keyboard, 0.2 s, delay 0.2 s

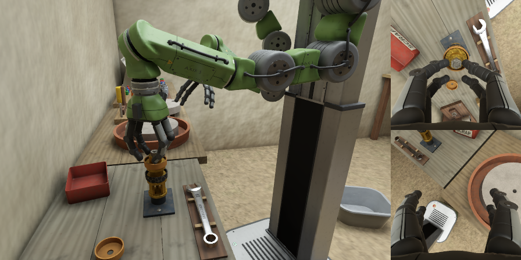R -9 241 937, -29 82 -49, -78 9 62, 126, tips 18 -74 147, 18 74 147, -18 74 147, -18 -74 147. L -111 266 541, 0 100 0, 94 0 -35, 23, tips 18 19 147, 18 -20 147, -18 -20 147, -18 20 147. Base. Camera 425, 0 36 93, 100 1 0

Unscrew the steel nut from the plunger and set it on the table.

L> r1 q1 x22 thumb 0 -6 -1 index 0 7 -2 middle 0 7 -2 ring 0 -7 -2
